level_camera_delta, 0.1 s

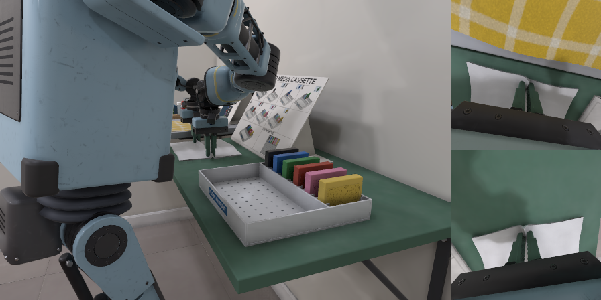R -53 292 1025, -1 100 0, -94 -1 -33, 7. L -119 292 1225, 1 100 -1, 94 -1 34, 5. Base. Camera 308, 0 27 96, 100 1 0

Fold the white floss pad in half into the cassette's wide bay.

R501493500500500500501 L500493501500500500501 B500500500
